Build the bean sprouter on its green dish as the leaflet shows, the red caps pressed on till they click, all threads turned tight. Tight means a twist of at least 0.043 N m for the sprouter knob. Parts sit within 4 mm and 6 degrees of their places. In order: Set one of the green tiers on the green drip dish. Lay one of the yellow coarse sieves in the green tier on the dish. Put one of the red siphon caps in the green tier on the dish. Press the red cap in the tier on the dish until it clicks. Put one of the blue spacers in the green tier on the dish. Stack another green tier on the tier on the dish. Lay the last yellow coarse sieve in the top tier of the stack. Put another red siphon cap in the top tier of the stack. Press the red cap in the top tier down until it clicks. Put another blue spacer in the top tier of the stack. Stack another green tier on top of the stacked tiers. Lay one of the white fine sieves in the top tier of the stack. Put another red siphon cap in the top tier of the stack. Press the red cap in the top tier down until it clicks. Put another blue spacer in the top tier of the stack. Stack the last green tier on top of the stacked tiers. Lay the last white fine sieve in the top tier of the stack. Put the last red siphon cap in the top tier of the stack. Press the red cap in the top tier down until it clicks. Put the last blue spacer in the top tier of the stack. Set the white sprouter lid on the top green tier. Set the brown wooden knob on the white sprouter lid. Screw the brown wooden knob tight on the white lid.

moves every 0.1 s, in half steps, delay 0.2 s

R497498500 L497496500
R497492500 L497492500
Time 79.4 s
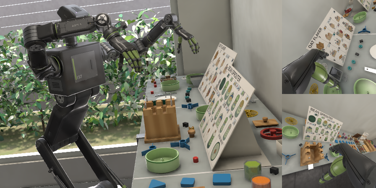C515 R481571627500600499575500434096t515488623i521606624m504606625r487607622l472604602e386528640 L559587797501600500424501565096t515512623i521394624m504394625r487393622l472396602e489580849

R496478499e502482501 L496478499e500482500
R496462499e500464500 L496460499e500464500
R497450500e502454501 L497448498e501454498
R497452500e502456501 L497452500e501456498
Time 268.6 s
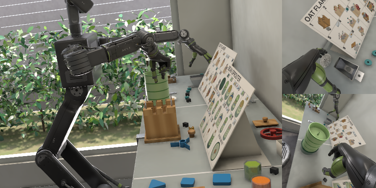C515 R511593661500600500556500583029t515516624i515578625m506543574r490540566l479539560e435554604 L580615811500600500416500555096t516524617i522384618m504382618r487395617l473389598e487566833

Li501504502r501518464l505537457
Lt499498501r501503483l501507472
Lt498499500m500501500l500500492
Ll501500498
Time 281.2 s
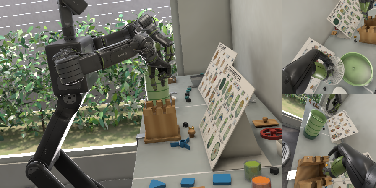C515 R509593626500600500555500583029t515516624i515578625m506543574r490540566l479539560e433554569 L522581709500600500416500555009t516468624i524446625m507442624r490457556l478459551e485548797

R452498409500488500500 L443510456
R451498403500486500500 L453510463t500490497i499504498
R453500405500486500500 L467506477
R457504406498484499500 L483502492
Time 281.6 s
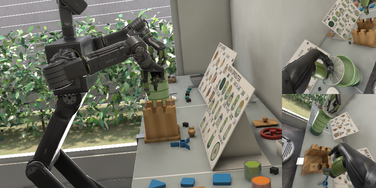C515 R500593608500600500549500587029t515516624i515578625m506543574r490540566l479539560e421556567 L511583700500600500416500555009t516468624i524446625m507442624r490457556l478459551e488548791

R466514407497482500500
R494536419499480502500
R528558438500478500500
R556572470498480499500
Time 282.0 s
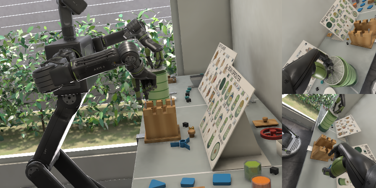C515 R492595589500600500539500592029t515516624i515578625m506543574r490540566l479539560e413558566 L509584698500600500416500555009t516468624i524446625m507442624r490457556l478459551e489548788

R574574499497484500500e590498512 Le500500500
R579572516497486500500
R580568521498486499500 L498498503
R574570522500486497500
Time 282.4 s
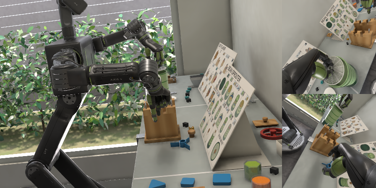C515 R503610581500600501526500597029t515516624i515578625m506543574r490540566l479539560e427558568 L509584698500600500416500555009t516468624i524446625m507442624r490457556l478459551e489548789

R570564521500488497500
R555550517498492499500
R539534512498494499500
R518514506
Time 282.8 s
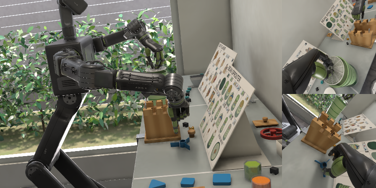C515 R521627586500600500514500599029t515516624i515578625m506543574r490540566l479539560e449563576 L509584698500600500416500555009t516468624i524446625m507442624r490457556l478459551e489548788

hold
R496496502500500500500
hold
hold
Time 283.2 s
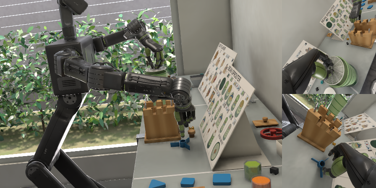C515 R525630586500600500512500599029t515516624i515578625m506543574r490540566l479539560e456566580 L509584698500600500416500555009t516468624i524446625m507442624r490457556l478459551e489548788

Lt499490497i499504499
hold
hold
hold
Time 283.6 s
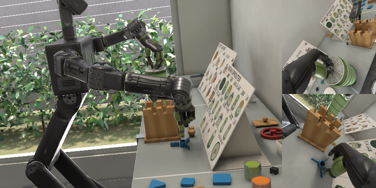C515 R525630586500600500512500599029t515516624i515578625m506543574r490540566l479539560e456566580 L509584698500600500416500555009t515468624i524446625m507441624r490457556l478459551e489548788

hold
hold
R496518499 L493514502
R494538495500498500500 L490530500
R495544496 L493534499
